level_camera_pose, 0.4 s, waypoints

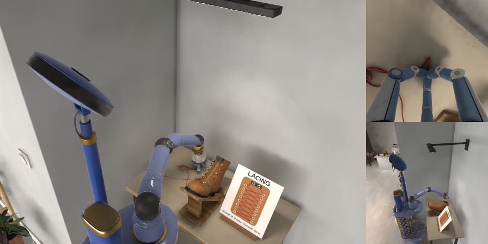R 139 1360 1424, 10 99 12, 80 -1 -60, 0, tips 0 -7 134, 5 4 134, -6 4 135. Base. Camera 2174, 1 57 82, 100 -2 0
R535840606510599512580499440000t500500500i500500500m500500500 B500500500

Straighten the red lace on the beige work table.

R535841606510599512580499440000t500506496i494495495m507495494
